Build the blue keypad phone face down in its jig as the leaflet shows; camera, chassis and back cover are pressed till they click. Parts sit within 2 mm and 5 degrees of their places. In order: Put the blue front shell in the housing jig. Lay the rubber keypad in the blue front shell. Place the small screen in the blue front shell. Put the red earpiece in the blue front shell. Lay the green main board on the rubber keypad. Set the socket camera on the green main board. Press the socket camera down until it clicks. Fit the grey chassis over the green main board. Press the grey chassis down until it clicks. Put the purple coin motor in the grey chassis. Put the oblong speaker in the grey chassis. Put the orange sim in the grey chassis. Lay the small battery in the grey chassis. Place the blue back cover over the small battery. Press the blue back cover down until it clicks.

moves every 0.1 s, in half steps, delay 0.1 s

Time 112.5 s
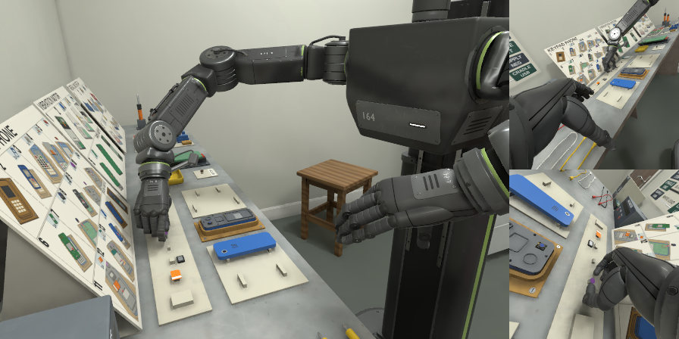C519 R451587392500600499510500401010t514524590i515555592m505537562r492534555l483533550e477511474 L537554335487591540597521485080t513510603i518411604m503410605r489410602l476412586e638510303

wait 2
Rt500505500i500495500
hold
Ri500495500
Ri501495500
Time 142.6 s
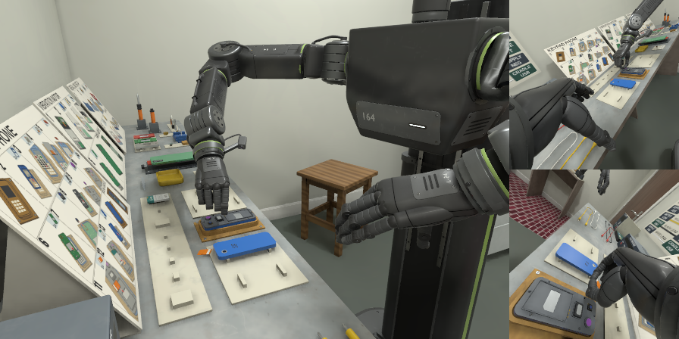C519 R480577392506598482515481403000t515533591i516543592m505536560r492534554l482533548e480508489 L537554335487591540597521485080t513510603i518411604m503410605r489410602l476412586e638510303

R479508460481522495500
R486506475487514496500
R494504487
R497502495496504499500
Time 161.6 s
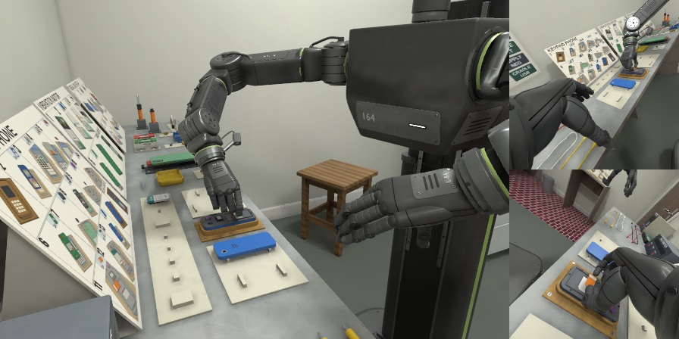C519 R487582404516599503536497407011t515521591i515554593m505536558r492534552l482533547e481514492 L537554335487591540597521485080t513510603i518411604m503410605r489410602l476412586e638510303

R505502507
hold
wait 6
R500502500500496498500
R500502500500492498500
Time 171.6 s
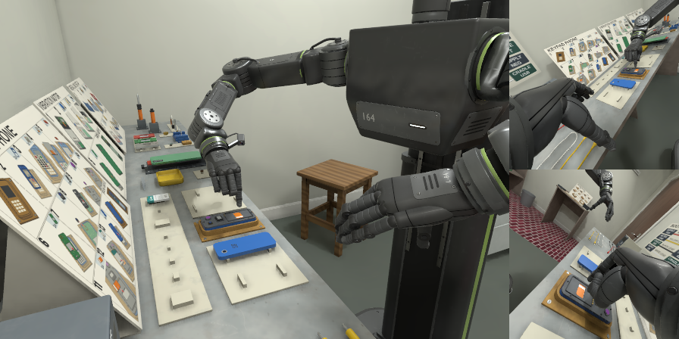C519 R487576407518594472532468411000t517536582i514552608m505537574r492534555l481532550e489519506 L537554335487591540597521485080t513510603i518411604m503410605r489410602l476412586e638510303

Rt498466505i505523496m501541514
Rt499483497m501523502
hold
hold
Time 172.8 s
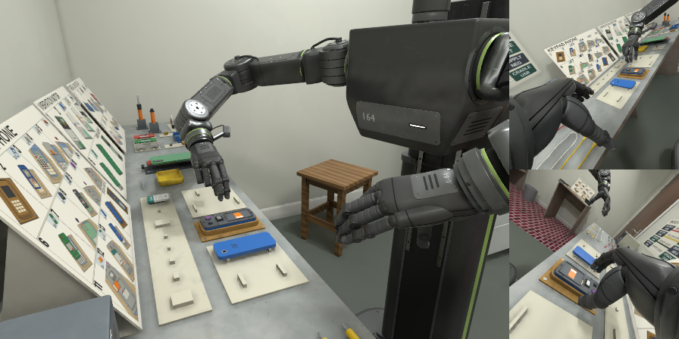C519 R476573413514596477533474409051t513508604i520571606m505573605r492534555l482533550e490517508 L537554335487591540597521485080t513510603i518411604m503410605r489410602l476412586e638510303

R387498565518500511500t500505500i500499500m499500500
R387498565518500513500t500511499i500495499m500498499r500500498l501500499
R387500565518500513500t500502500i500499500m500498500r500501500l501500500
R396508561516500513500t500497500m500499500r500500501
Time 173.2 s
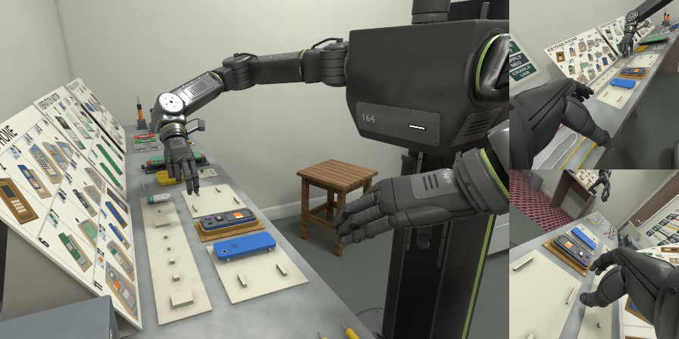C519 R458573423509599486534484407041t513515604i520567605m505568605r492534555l482533550e488515506 L537554335487591540597521485080t513510603i518411604m503410605r489410602l476412586e638511303

R407520555514500511500r500500501
R423526545513502508500
R439528536511502508500
R459522523
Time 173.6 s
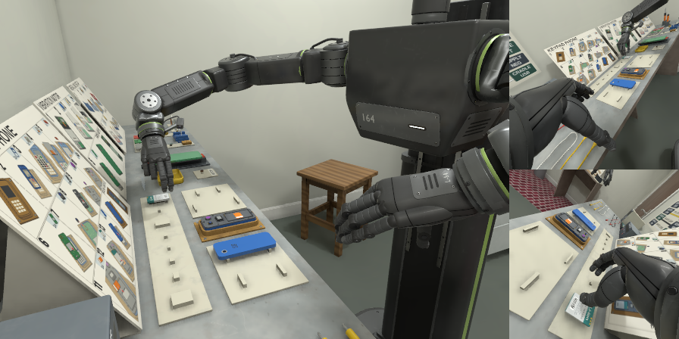C519 R442575433504600494534493406042t513512604i520567606m505567605r492534556l483533550e486516501 L537554335487591540597521485080t513510603i518411604m503410605r489410602l476412586e638511303

R475514516505500505500
R488506508
hold
R500500502
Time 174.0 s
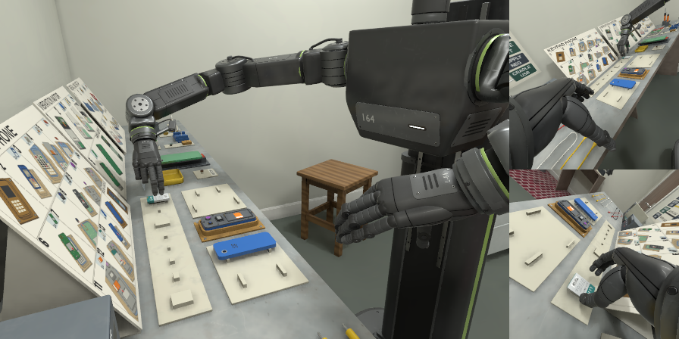C519 R436578436501600497534497406043t513512604i520567606m505567605r492534556l483533550e484517498 L537554335487591540597521485080t513510603i518411604m503410605r489410602l476412586e638511303

hold
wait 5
R500508500502500500500
R500518500502500498500
R500526500
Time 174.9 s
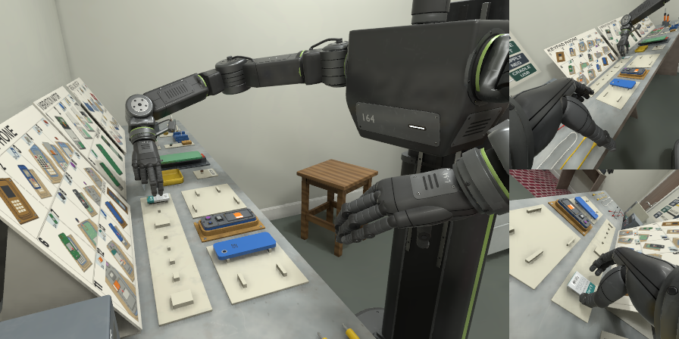C519 R436579436501600498534498406043t513512604i520567606m505567605r492534556l483533550e484517498 L537554335487591540597521485080t513510603i518411604m503410605r489410602l476412586e638511303

R502528500
R502522500
R502514500
R502508500
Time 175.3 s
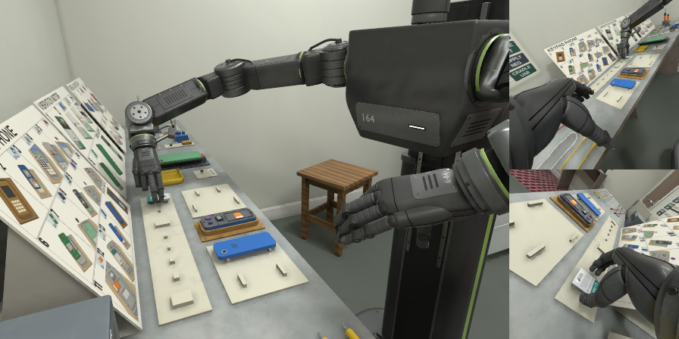C519 R436583436502600498534498406043t513512604i520567606m505567605r492534556l483533550e484519496 L537554335487591540597521485080t513510603i518411604m503410605r489410602l476412586e638511303

R502506500
R502504500
hold
hold
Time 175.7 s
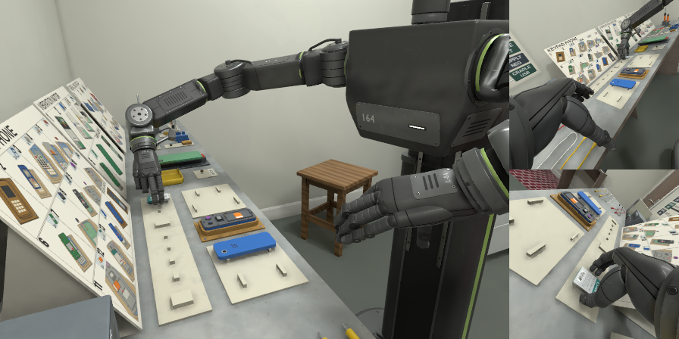C519 R436584436502600498534498406043t513512604i520567606m505567605r492534556l483533550e484520496 L537554335487591540597521485080t513510603i518411604m503410605r489410602l476412586e638511303

hold
Rt500505500i500495499m500496500
Ri500495499
Rt500505500i500495500m500496500
Rt500504500i500496500m500496500
Rt500504500i500496500m500496500
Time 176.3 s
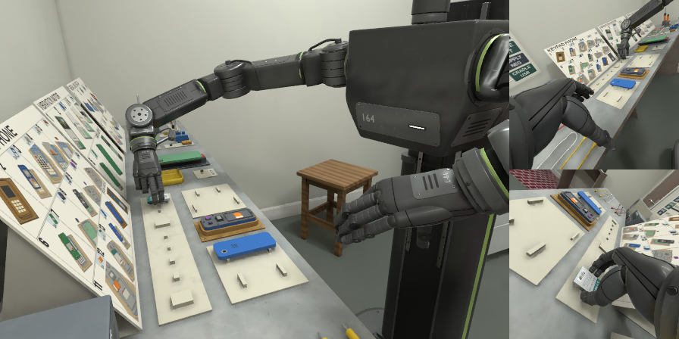C519 R436584436502600498534498406034t513516604i520562605m505563605r492534556l483533550e484520496 L537554335487591540597521485080t513510603i518411604m503410605r489410602l476412586e638511303

Rt500499500i500501500m500496500
Rt500501500i500500501m501500500
Rt500506499i500498500m500499500r500500499l500500499
Rt501509498i500496499m500498499r500500497l500500498
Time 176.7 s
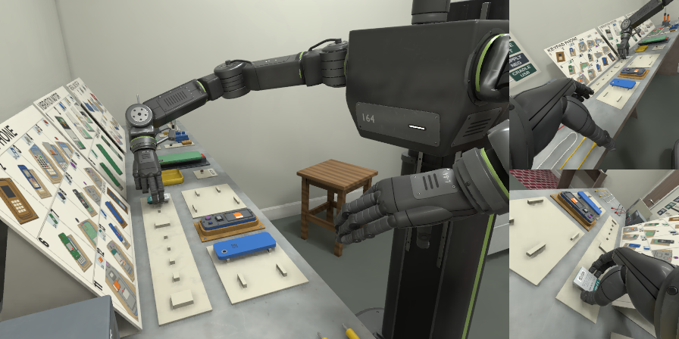C519 R436584436502600498534498406033t513516604i520562605m505561605r492534556l483533550e484520496 L537554335487591540597521485080t513510603i518411604m503410605r489410602l476412586e638511303

Ri500495499m500496499
R502496500t500507499l500500498
R502492500r500500498l500500498e497490495
R502484500r500500498
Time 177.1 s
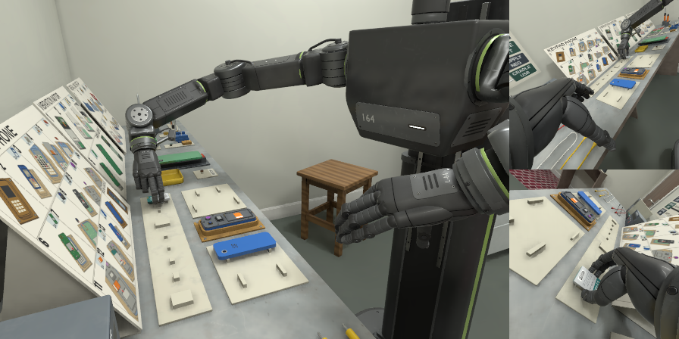C519 R436584436502600498534498406030t513518604i520561605m506561605r492534553l482533548e484520496 L537554335487591540597521485080t513510603i518411604m503410605r489410602l476412586e638511303

R502474500t501508499r500500498l500500498
R511464496
R526456488r500501498l500501498
R549456474
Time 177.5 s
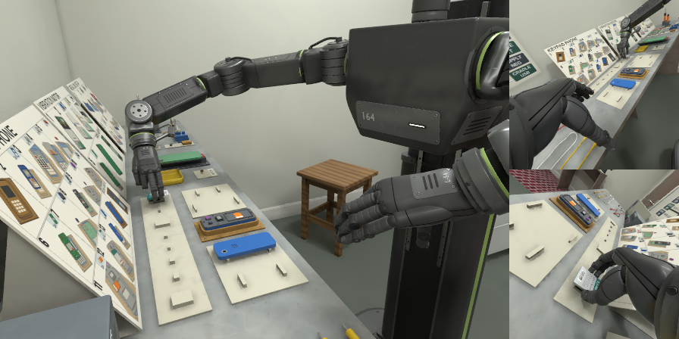C519 R436581436501600498534498406030t513518604i520560605m506561605r492533551l482533546e484517497 L537554335487591540597521485080t513510603i518411604m503410605r489410602l476412586e638510303

R572466460500498500500
R590478449
R606490442r499501499l500501499
R613494437e509488518
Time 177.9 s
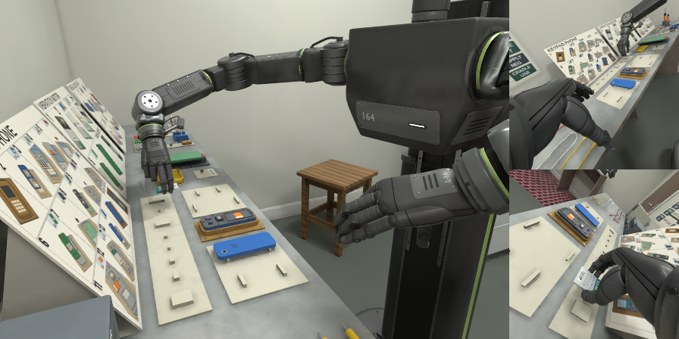C519 R445575430501600499535499406030t513518604i520560605m506561605r492534549l482534545e486515501 L537554335487591540597521485080t513510603i518411604m503410605r489410602l476412586e638510303

R617498434498498500500
R620498432
R620498432
R615502435
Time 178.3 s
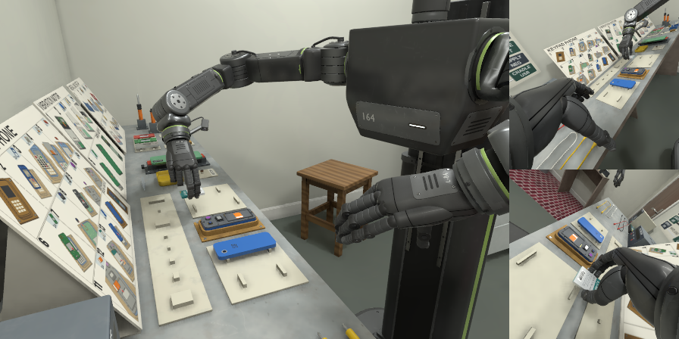C519 R463575420501600499535499406030t513518604i520560605m506561605r491535548l482535544e487513504 L537554335487591540597521485080t513510603i518411604m503410605r489410602l476412586e638510303

R606508440
R592514449
R574518460498498500500e486500475
R556514471
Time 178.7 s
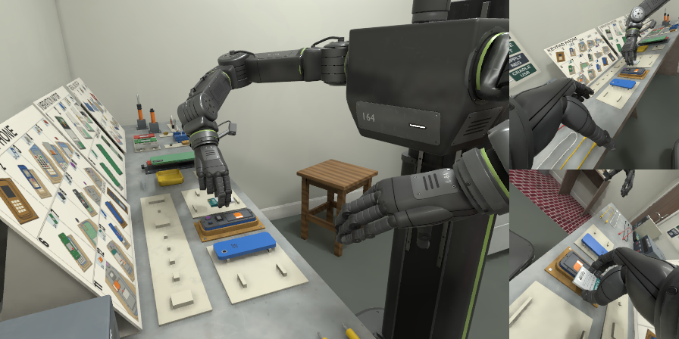C519 R480576410501600499535499406030t513518604i520560605m506561605r491535548l482535544e486514501 L537554335487591540597521485080t513510603i518411604m503410605r489410602l476412586e638510303

R538510482
R522506490
R511504496
hold
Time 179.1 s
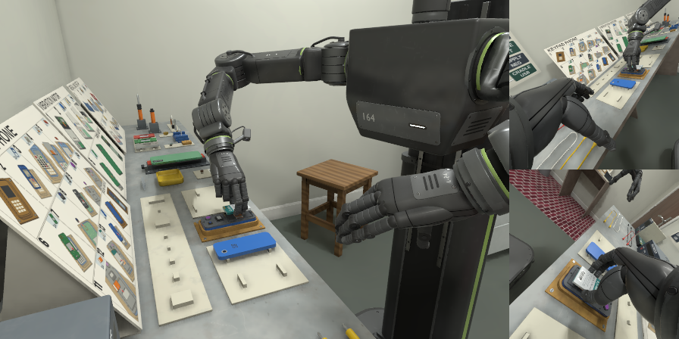C519 R487578406501600498536498407030t513518604i520560605m506561605r491535548l482535544e484513498 L537554335487591540597521485080t513510603i518411604m503410605r489410602l476412586e638510303

hold
hold
R502498500
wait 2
Rt502508499m499496499
hold
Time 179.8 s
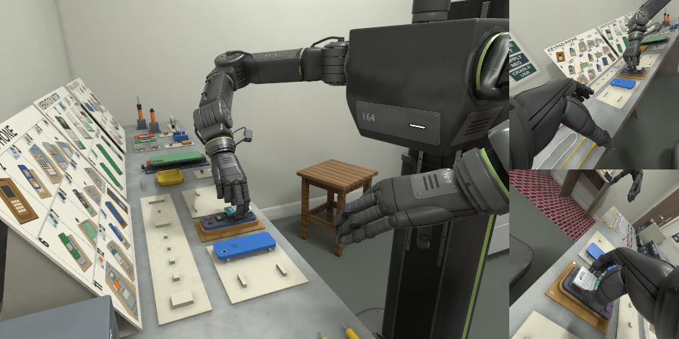C519 R487579406501600498536498407030t513518604i520560605m506561605r491535548l482535544e484514498 L537554335487591540597521485080t513510603i518411604m503410605r489410602l476412586e638510303

hold
R502502502500502500500
R501504504500504500500
R501506504500506500500
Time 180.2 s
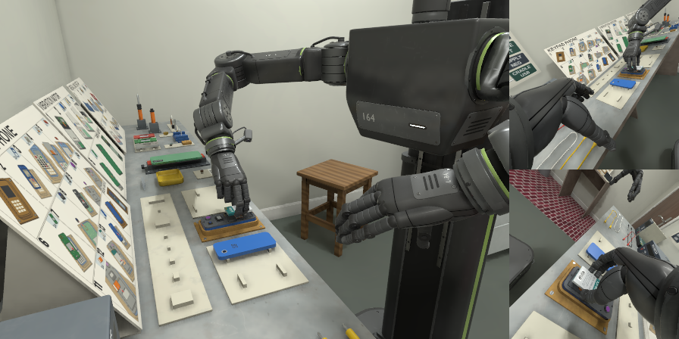C519 R487579406501600498536498407030t514518605i520560605m505560605r491535548l482535544e484514498 L537554335487591540597521485080t513510603i518411604m503410605r489410602l476412586e638510303

R500506502
R500506502
R500506500
hold
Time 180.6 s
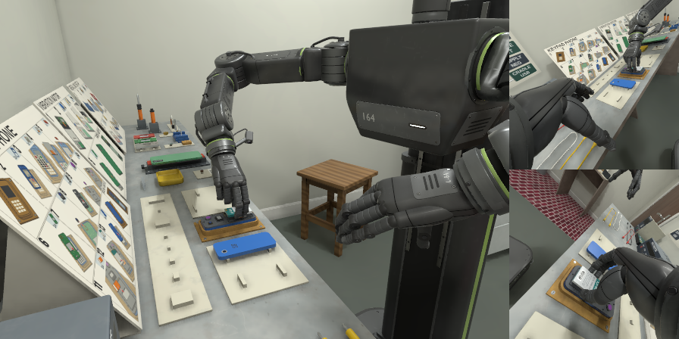C519 R487580406501600498534498406030t514518605i520560605m505560605r491535548l482535544e484514498 L537554335487591540597521485080t513510603i518411604m503410605r489410602l476412586e638510303

Rt499508498
hold
hold
hold
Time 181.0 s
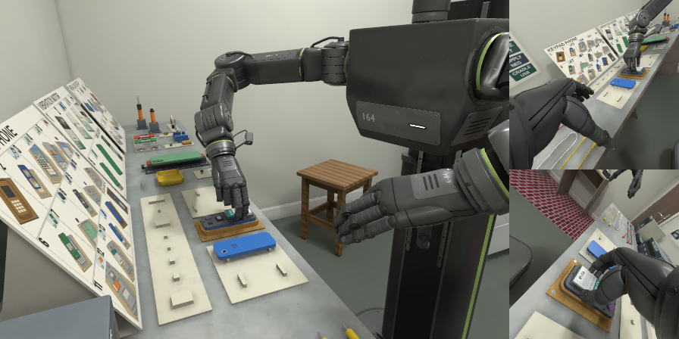C519 R487580406501600498534498406030t513518604i520560605m505560605r491535548l482535544e484514498 L537554335487591540597521485080t513510603i518411604m503410605r489410602l476412586e638510303

hold
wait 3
R502498502500498500500
R502498502500496500500
hold
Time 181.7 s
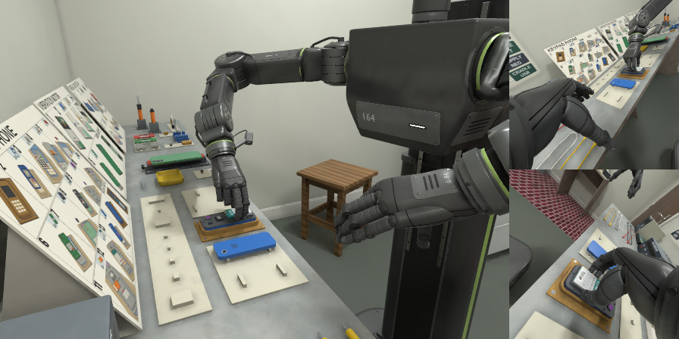C519 R487580406501600498534498406030t513518604i520560605m505560605r491535548l482535544e484514498 L537554335487591540597521485080t513510603i518411604m503410605r489410602l476412586e638510303

hold
hold
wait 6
Rt500504500i499498500m500498500
Rt501500500i500499500m500499500
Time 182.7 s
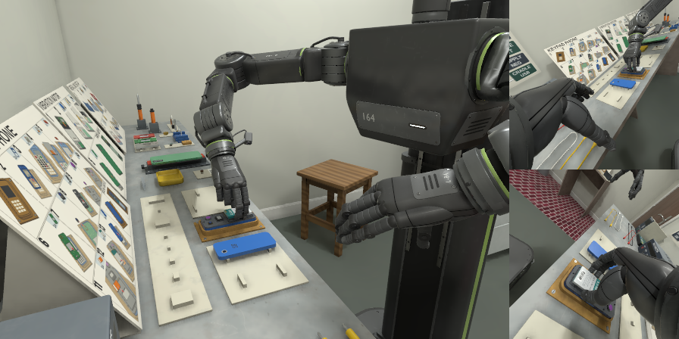C519 R487580406501600498535498406030t513518604i520560605m505560605r491535548l482535544e484514498 L537554335487591540597521485080t513510603i518411604m503410605r489410602l476412586e638510303

Rt500499500i500501500m500501500
Rt500499500i500502500m500502500
Rt500498500i500503500m500503500
Rt500497500i500503500m500503500
